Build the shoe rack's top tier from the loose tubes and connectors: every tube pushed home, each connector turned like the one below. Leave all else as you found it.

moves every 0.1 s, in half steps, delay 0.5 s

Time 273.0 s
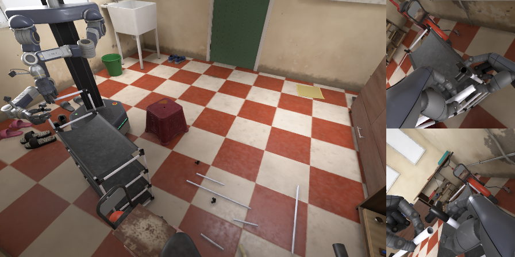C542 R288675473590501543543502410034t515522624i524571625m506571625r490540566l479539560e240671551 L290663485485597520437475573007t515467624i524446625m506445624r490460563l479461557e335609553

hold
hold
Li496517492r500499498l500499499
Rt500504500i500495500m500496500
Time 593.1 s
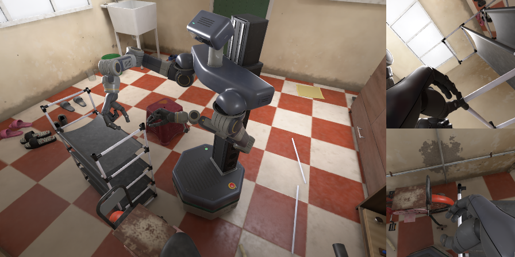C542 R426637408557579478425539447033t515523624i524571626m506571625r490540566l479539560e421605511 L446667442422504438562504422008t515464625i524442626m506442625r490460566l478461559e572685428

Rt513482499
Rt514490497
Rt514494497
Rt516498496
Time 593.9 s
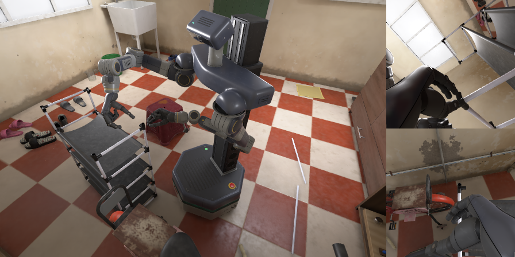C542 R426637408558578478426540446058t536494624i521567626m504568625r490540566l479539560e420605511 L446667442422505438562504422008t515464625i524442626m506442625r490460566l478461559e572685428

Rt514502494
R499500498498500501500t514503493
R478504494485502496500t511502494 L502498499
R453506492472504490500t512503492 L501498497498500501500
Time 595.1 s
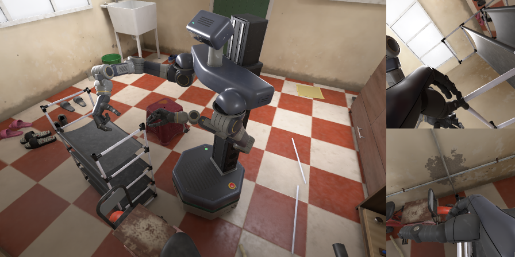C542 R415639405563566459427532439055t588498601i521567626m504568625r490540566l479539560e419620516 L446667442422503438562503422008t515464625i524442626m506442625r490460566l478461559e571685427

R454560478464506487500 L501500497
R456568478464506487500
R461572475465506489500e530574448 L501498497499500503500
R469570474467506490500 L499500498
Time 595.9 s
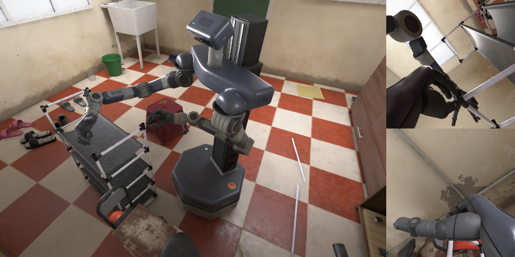C542 R392651397567524430427512433051t597502593i521567626m504568625r490540566l479539560e426658508 L445667441421500438562502422008t515464625i524442626m506442625r490460566l478461559e571687426

R529502477
R529500477 L499500498498500501500
R526498480 L499500498498500501500
R523498483 L499500498498500501500
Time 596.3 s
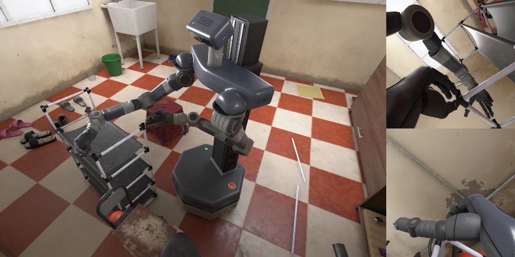C542 R387664392566503425425503434051t597502592i521567626m504568625r490540566l479539560e432668497 L444667440421499438562502421008t515464625i524442626m506442625r490460566l478461559e570687425

R522498486 L501498497499500503500
R522498486e503504503 L501498497499500503500
R520498487e501502502 L499500498498500501500
R517498488e503504501 L498500496498500501500
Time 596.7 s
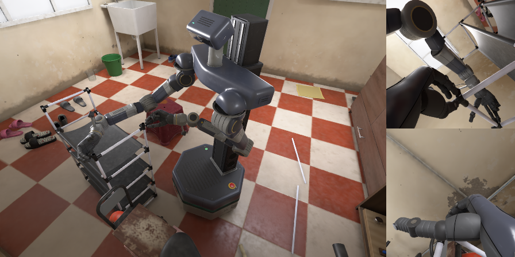C542 R392667386566501425425502434051t597502592i521567626m504568625r490540566l479539560e434671495 L444667440422497438562502421008t515464625i524442626m506442625r490460566l478461559e570687424

R510498493e502502499
hold
hold
hold
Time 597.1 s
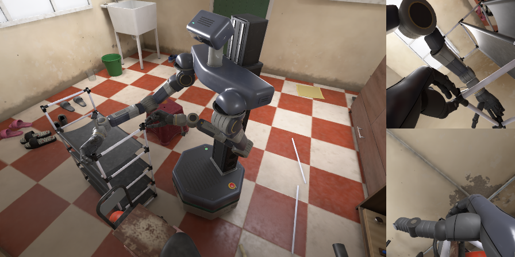C542 R397667382566502425425502434051t597502592i521567626m504568625r490540566l479539560e435672495 L444666439422496438562502421008t515464625i524442626m506442625r490460566l478461559e569688423

R503500501
R506500504 L501498497
R507498506
R507498506 L498500496
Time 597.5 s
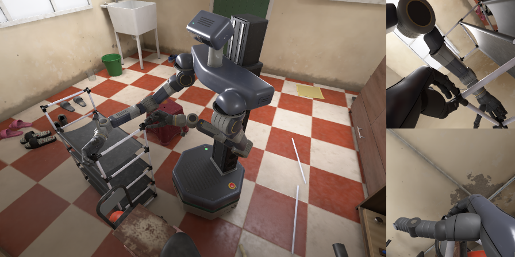C542 R399667381566502425425502434051t597502592i521567626m504568625r490540566l479539560e435673496 L443666439421495438562501421008t515464625i524442626m506442625r490460566l478461559e569688423

R505500507
R505500507 L499500498
R506498504 L499498498
R506498504 L500498496
R507498506 L500500496
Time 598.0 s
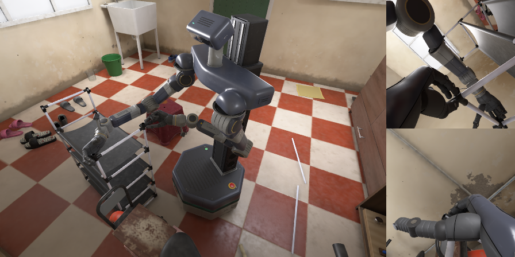C542 R400667381566502425425502434051t597502592i521567626m504568625r490540566l479539560e436673496 L443666439422495438562501421008t515464625i524442626m506442625r490460566l478461559e569688423

R507498506i500498499 L498500496i499501500
R507498506i500494498 L498500494
R508498508i500491497m500498500
Ri500487497m500497501 L499498492i500501499
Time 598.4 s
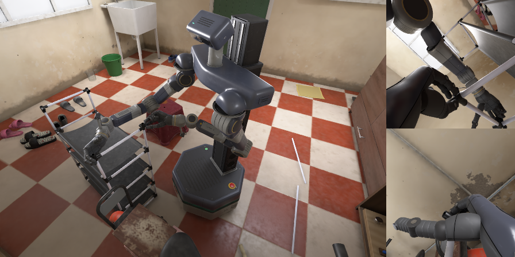C542 R401667383566502425425502434051t597502592i521568626m504568625r490540566l479539560e436674498 L443666438421495438562501421008t515464625i524442626m506442625r490460566l478461559e569688423

R506498504i500486497m500495500
Ri500488498m500495500
Ri499489499m500496499
Ri499490499m500498498
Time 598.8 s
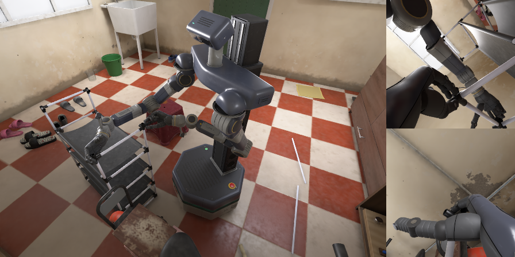C542 R401667384566502425425502434054t597502592i521572626m504569625r490540566l479539560e437675499 L442667438421495439561502421008t515465625i524442626m506442625r490460566l478461559e569688423

R508498503i498490499m500500497
R509500507i499488498m501502497 L494498487
R510500509i499487498m501502498 L494498485i500502500
R510500509i500485496m501502499 L493498483
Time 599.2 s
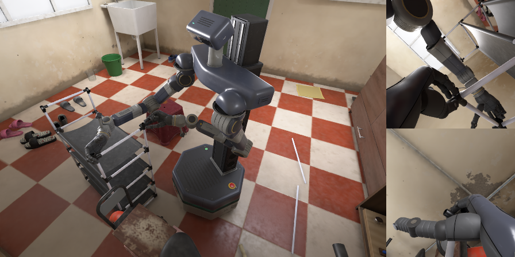C542 R402667384566502425425503434051t597502592i522570625m504566626r490540566l479539560e437675499 L443667438421495439561502421008t515465625i524442625m506442625r490460566l478461559e569688423

R510500509m500500501 L491498480
R511500511m499497502 L491500478
R513498510m499493502 L490500476
R513500510m499492501 L489498474i500501501
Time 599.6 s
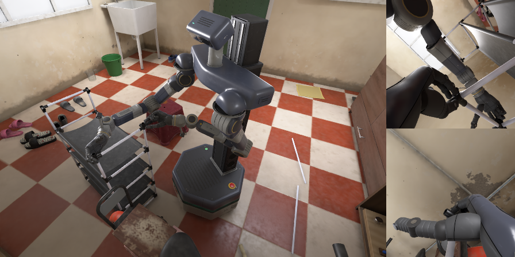C542 R402667384566501425425502434053t597502592i521572626m504568624r490540566l479539560e437675500 L443667439420496440560502420008t515465625i524442625m506442625r490460566l478461559e569688423

R513500510i499481497m499489499
Rm500487496
Rm501487495 L490500472i499503500
Rm502488495 Li499503499
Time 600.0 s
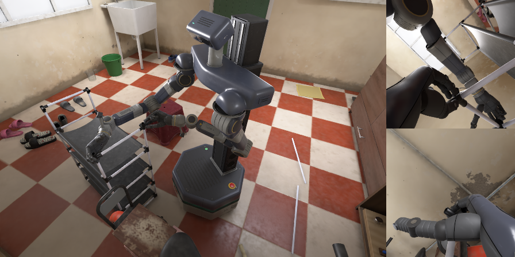C542 R402667385566501425425503434056t597502592i521575626m504571626r490540566l479539560e438676500 L442667439420496440560502420007t515465625i524443625m506442625r490460566l478461559e569688423

Rm502490495 Li499504499
R512500508 Li499504498m500501500
R513500510m501492495 L487498469
R514498512 L485498465i499505498m500501500
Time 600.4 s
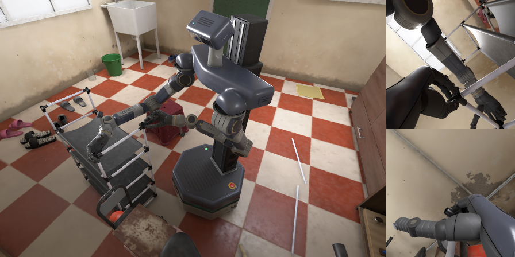C542 R403667386566502425425502434056t597502592i521575626m503570628r490540566l479539560e438676501 L442666439419496441559502419008t515465625i524441626m506442625r490460566l478461559e569688424

R515498511m499490495 L484498463
R516500513m499488496 L483498461
R516500513m499487496 L483498460
R516500513m499487497 L482498458i500504500
Rm500487497
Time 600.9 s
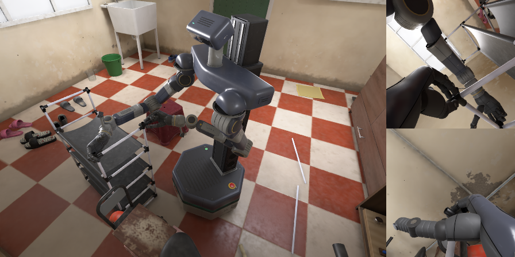C542 R403667386566502425425502434055t597502592i521575626m505569625r490540566l479539560e438676501 L442667439419496442558502419008t515464625i523441625m506442625r490460566l478461559e569688423

L483498455
Rm502486496 Li500505500
Rm502485495
R514502507m503485494 L485498459
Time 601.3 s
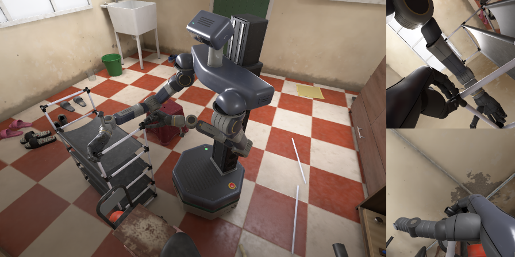C542 R403666387566501425425502434058t597502592i521578626m503571625r490540566l479539560e439676502 L442667440418496442558502418007t515464625i523442625m506443625r490460566l478461559e569688424

R510500502 L489500463
R504500498m501485494 L492500471i499506498
R500500496 L495500478i499506498
R499498494m499487496 L497500484i499505498
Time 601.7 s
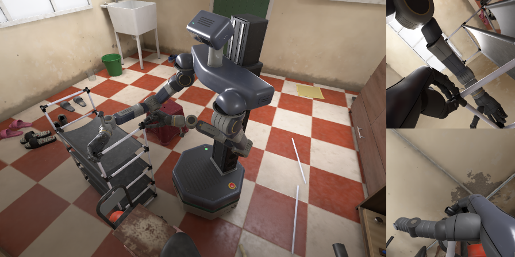C542 R403666387566501425425502434059t597502593i521579626m503572626r490540566l479539560e439676502 L442667439418496443557503418008t515464625i524441626m506442626r490460566l478461559e569688424

R497498493m498490497 L501500491
R495498493i499487497m497494500 L504498500
R495498493i500490497m497502503 L512498512i500500499
R496500495m497512505e495494498 L513500516e504498498
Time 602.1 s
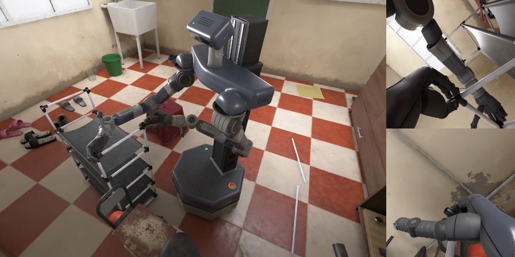C542 R403667385567502426426502433054t597502593i521573626m506567624r490540566l479539560e438676500 L442666439419496441559502419007t515464625i524443626m506442625r490460566l478461559e569688423

Ri500497499m500512503 L509500511i500497501e503498501
Rm502506500 Li500496502e501500502
R502498499m503500499
hold
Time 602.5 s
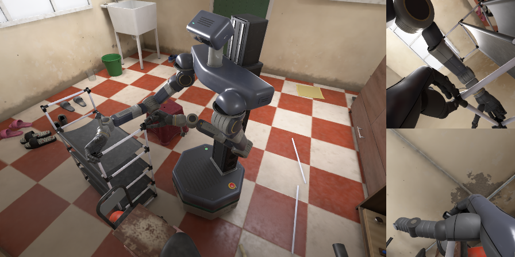C542 R401667383567501425425502434042t597502592i520560624m503558623r490540566l479539560e437675498 L443666439421495439561502421005t515464625i523446625m506442625r490460566l478461559e569688423

R497498497
R484498494
R473498498
R465496510
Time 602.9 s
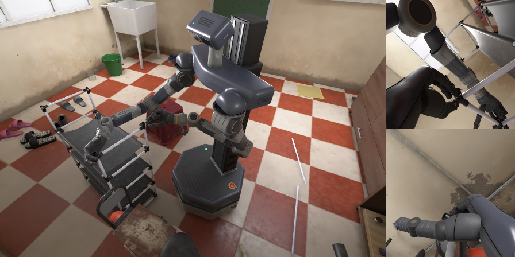C542 R401667383566502425425502434046t597502592i521556623m502569626r490540566l479539560e436674498 L445667441421495438562501421006t515464625i523444625m506442625r490460566l478461559e569688423

R459490526
R458484535
R466478538503500501500
R482472538511500504500e481472532
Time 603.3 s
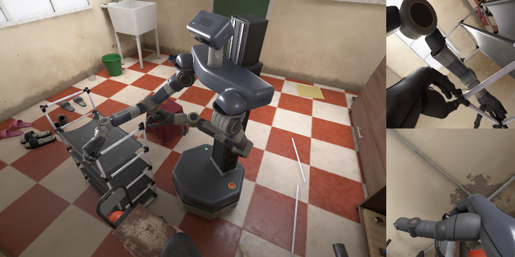C542 R399667382566502425425502434045t597502592i520556622m504568626r490540566l479539560e436673497 L445667441422495438562501421007t515464625i523442626m506442625r490460566l478461559e569688423

R504466535520498507500
R523464529528496510500
R540464522533494512500
R549462518535496511500
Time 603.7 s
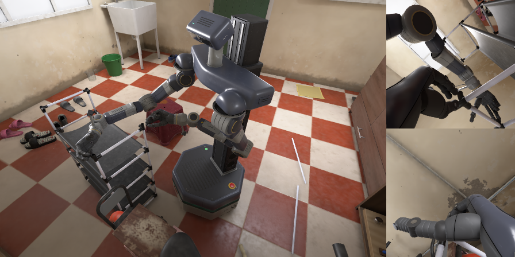C542 R389664388566502425425502434045t597502592i520555622m504568626r490540566l479539560e433670496 L445667441422495438562501421007t515464625i523442626m506442625r490460566l478461559e569688423

R555462516535496511500e474426546
R555464516536494513500
R555464516536494513500
R556464513535494511500
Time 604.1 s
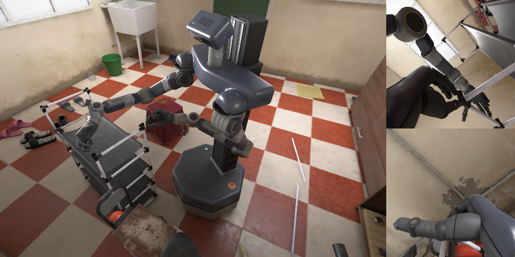C542 R391658395567518428426509434045t597502592i520555622m504568626r490540566l479539560e429663505 L445667441422495438562501421007t515464625i523442626m506442625r490460566l478461559e569688423

R556464513535496511500
R554464514535496511500e488404503
R555464516535496511500
R556464513535494511500
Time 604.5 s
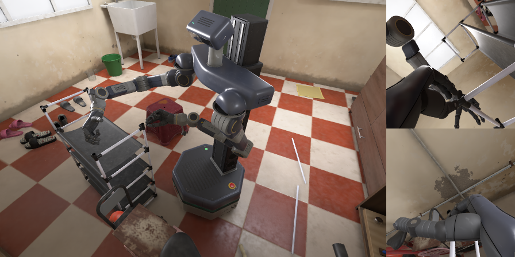C542 R402651399566542438427520435045t597502592i520555622m504568626r490540566l479539560e423648515 L445667441422495438562501421007t515464625i523442626m506442625r490460566l478461559e569688423

R558464512535494511500
R558462512535494511500
R543472510527496508500e506434473
R521486504512498503500
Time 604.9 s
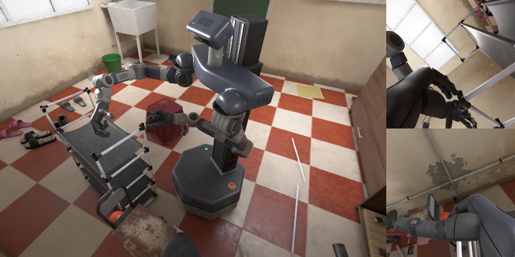C542 R414645404563562454426530440045t597502592i520555622m504568626r490540566l479539560e420628517 L445667441422495438562501421007t515464625i523442626m506442625r490460566l478461559e569688423

hold
hold
hold
R499494509498492512500t472494520i503516503m502504500 L511494511
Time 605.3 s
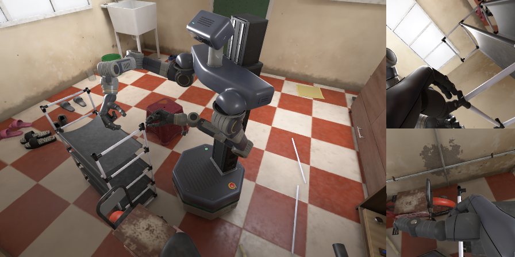C542 R424638407559576472425538445045t597502592i520555622m504568626r490540566l479539560e420609512 L445667441422495438562501421007t515464625i523442626m506442625r490460566l478461559e569688423

R493490518498486525500t440498531e503504518 L521492513501498502500
R491486524496486530500t422506528e501518522 L529508481510492502500
R491488524495486528500t443510514 L534524442519484505500
R490488522495484528500t471511502 L536530422523478508500
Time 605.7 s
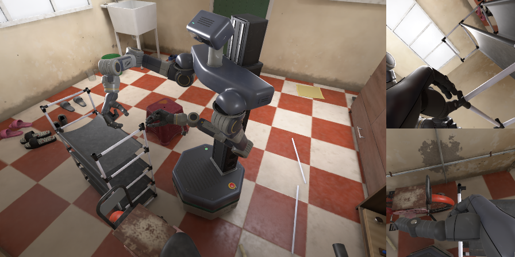C542 R426637408558578477425540447045t597502592i520555622m504568626r490540566l479539560e420605511 L445667441422495438562501421007t515464625i523442626m506442625r490460566l478461559e569688423

R490488522495484528500t492511500e505514526 L537534419525476507500e535490459
R491488524495486528500t498512500e503528523 L537536419527476506500e540482472
R491490525497486528500t499513500e504524524 L538536416525476507500e539478475
R491490525497486528500t500509499i500495499m500495498r500500499l500501499 L537534414525476507500e538478477
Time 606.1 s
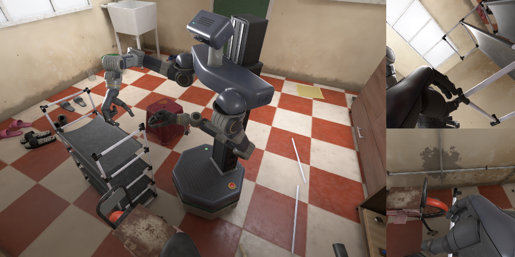C542 R424635412546587479425525439055t532501624i523571625m506571626r490540566l479539560e421606514 L449668439424497435565506424007t515464625i523442626m506442625r490460566l478461559e571688420

R492488523495484528500t500503500i501500500m500500499r500500501l500501500 L538536416525476507500e534476483
R492488523495484528500t500505499i500498500m500498499r501500500 L536536417525476507500
R491490524494486527500t500501500i500503500m500503501r500500501l500500501 L536534417525476507500
R491490524496486526500 L538534416527478506500
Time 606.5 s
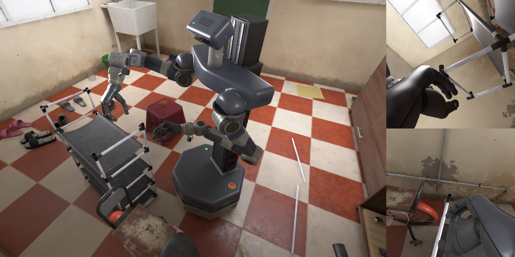C542 R420633417528594480429507430042t515515625i523571625m506571626r490540566l479539560e422610520 L458676421436507424576523439007t515464625i523442626m506442625r490460566l478461559e578686409

R491490525497486528500i500502500 L538534416527478506500
R491490525495484528500 L536536417525476507500e525476507
R491490524495484528500 L536536417524476505500e521480513
R489490524495486528500 L536534417524478505500e518482512
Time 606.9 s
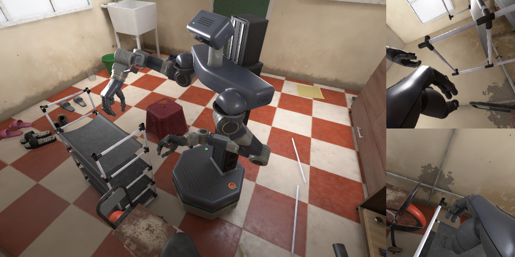C542 R418631422512597479436491423034t515521624i524570625m506570624r490540566l479540559e424613526 L465683405447517417582535455007t515464625i523442626m506442625r490460566l478461559e586681405

R492492523496486526500 L534530422522480506500e514484512
R496494515498492516500 L523518453515486504500
L509506485
hold
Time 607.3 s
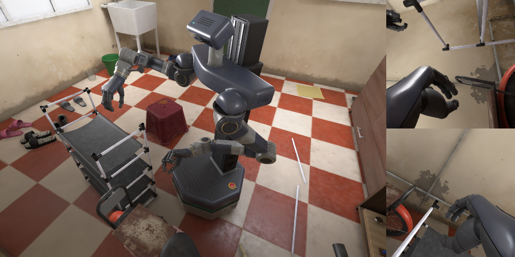C542 R414629428493596475451474417034t515523624i524572625m506571625r490540566l478539560e427617534 L475692384462533413586547480007t515464625i523442626m506442625r490460566l478461559e592675404

hold
hold
hold
hold
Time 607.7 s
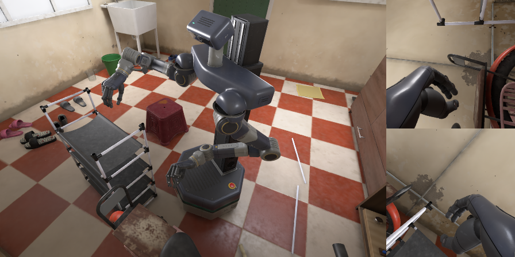C542 R412628432480594471462466414034t515523624i524572625m506572625r490540566l478539560e431623539 L481698371471543415586552497007t515464625i523442626m506442625r490460566l478461559e595672406

hold
L499500503
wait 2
L502498499
B499501502
B497502507
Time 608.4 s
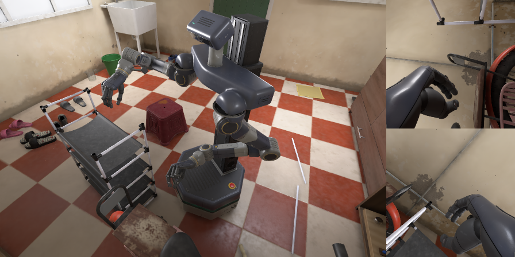C542 R412628431480594471462466414034t515523624i524572625m506572625r490540566l478539560e431623539 L481698371471543415586552497007t515464625i523442626m506442625r490460566l478461559e595672406

B494504515
B490506523
B486509531
B483511538
B481513545
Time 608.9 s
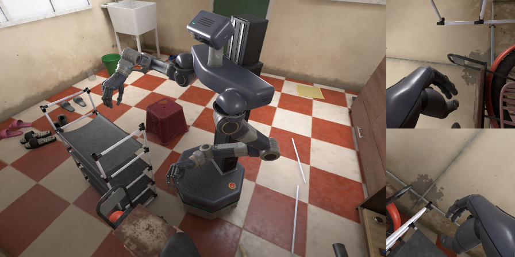C542 R412628431480594471462466414034t515523624i524572625m506572625r490540566l478539560e431622539 L481698371472543414586551498007t515464625i523442626m506442625r490460566l478461559e595672406

B478514551
B475515558
B472517563
B470518568
